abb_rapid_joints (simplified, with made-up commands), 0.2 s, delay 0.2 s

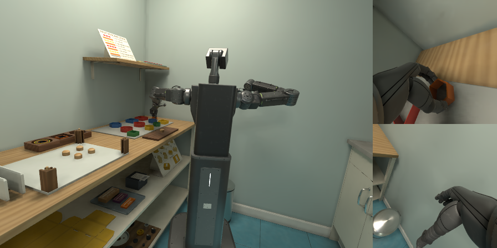R joints 143 84 -122 138 79 -78 54, 406 -287 226, 0 0 -100, 100 0 0, 81, tips 13 -10 103, 18 89 104, 3 90 105, -11 90 102, -24 88 86. L joints 89 41 -114 42 84 -41 40, 698 458 41, 1 1 -100, -89 -46 -1, 45, tips 13 -10 104, 19 -69 105, 5 -68 105, -8 -34 53, -17 -33 48. Torso joints 727. Base. Camera -1186 156 406, 98 0 -22, 1 -100 6
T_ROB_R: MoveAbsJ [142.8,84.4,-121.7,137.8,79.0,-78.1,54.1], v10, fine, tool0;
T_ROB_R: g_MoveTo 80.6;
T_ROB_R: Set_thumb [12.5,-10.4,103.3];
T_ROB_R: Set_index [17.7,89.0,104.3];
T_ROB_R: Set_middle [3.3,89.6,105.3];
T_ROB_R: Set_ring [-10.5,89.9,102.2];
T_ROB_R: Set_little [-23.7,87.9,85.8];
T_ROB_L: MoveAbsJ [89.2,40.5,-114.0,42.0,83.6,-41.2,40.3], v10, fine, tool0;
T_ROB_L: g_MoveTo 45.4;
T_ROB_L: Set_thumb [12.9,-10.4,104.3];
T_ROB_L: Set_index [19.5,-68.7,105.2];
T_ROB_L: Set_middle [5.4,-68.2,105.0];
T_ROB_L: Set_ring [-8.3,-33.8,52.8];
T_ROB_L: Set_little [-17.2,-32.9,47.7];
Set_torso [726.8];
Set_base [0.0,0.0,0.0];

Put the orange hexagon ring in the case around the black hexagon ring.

T_ROB_L: MoveAbsJ [94.7,44.8,-113.9,48.8,81.1,-45.6,42.1], v150, fine, tool0;
T_ROB_L: g_MoveTo 30.9;
T_ROB_L: Set_thumb [13.4,-24.6,102.4];
T_ROB_L: Set_index [18.9,-61.8,104.6];
T_ROB_L: Set_middle [5.4,-61.0,103.4];
T_ROB_L: Set_ring [-8.2,-33.7,49.8];
T_ROB_L: Set_little [-17.2,-32.9,44.7];
